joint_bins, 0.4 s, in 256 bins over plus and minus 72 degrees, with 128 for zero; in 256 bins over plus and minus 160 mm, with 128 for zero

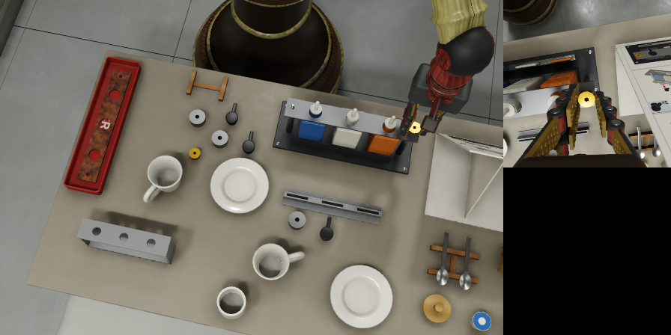R joints -59 33 25 74 0 48 -137, 383 579 154, 0 0 -100, -27 96 0, 22. Torso joints 255. Camera 965 582 1221, -29 -19 -94, -57 82 0

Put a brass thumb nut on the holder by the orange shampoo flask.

128 127 129 129 128 127 218 32 128
